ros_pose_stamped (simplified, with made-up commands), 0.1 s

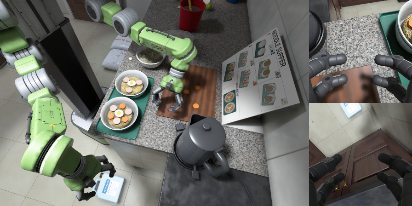R 534 -424 914, 16 -5 -99, 28 96 0, 59, tips 18 -38 147, 18 37 147, -18 37 147, -18 -37 147. L 603 -59 882, -1 -60 -80, -100 1 1, 40, tips 18 28 131, 18 -28 131, -18 -28 131, -18 28 131. Base. Camera 714 -385 1488, -23 46 -86, 89 45 1
right_pose: {position: {x: 0.5339, y: -0.4244, z: 0.9144}, orientation: {x: 0.139, y: 0.987, z: -0.012, w: 0.085}}
right_gripper: {position: 0.0590}
right_thumb: {thumb_x: 0.0184, thumb_y: -0.0378, thumb_z: 0.1468}
right_index: {index_x: 0.0184, index_y: 0.0372, index_z: 0.1468}
right_middle: {middle_x: -0.0184, middle_y: 0.0372, middle_z: 0.1468}
right_ring: {ring_x: -0.0184, ring_y: -0.0372, ring_z: 0.1468}
left_pose: {position: {x: 0.6028, y: -0.0589, z: 0.8823}, orientation: {x: 0.669, y: -0.672, z: 0.221, w: 0.228}}
left_gripper: {position: 0.0398}
left_thumb: {thumb_x: 0.0185, thumb_y: 0.0277, thumb_z: 0.1307}
left_index: {index_x: 0.0184, index_y: -0.0281, index_z: 0.1307}
left_middle: {middle_x: -0.0184, middle_y: -0.0282, middle_z: 0.1307}
left_ring: {ring_x: -0.0184, ring_y: 0.0279, ring_z: 0.1306}
base: {forward: 0.0000, left: 0.0000, turn_left: 0.000}

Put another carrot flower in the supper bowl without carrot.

right_pose: {position: {x: 0.5337, y: -0.4246, z: 0.9143}, orientation: {x: 0.139, y: 0.987, z: -0.012, w: 0.086}}
right_gripper: {position: 0.0597}
right_thumb: {thumb_x: 0.0184, thumb_y: -0.0376, thumb_z: 0.1468}
right_index: {index_x: 0.0184, index_y: 0.0375, index_z: 0.1468}
right_middle: {middle_x: -0.0184, middle_y: 0.0375, middle_z: 0.1468}
right_ring: {ring_x: -0.0184, ring_y: -0.0376, ring_z: 0.1468}
left_pose: {position: {x: 0.6455, y: -0.0295, z: 0.8813}, orientation: {x: 0.720, y: -0.619, z: 0.239, w: 0.204}}
left_thumb: {thumb_x: 0.0185, thumb_y: 0.0270, thumb_z: 0.1307}
left_index: {index_x: 0.0184, index_y: -0.0281, index_z: 0.1306}
left_middle: {middle_x: -0.0184, middle_y: -0.0278, middle_z: 0.1299}
left_ring: {ring_x: -0.0184, ring_y: 0.0277, ring_z: 0.1301}
base: {forward: 0.0001, left: 0.0000, turn_left: 0.000}
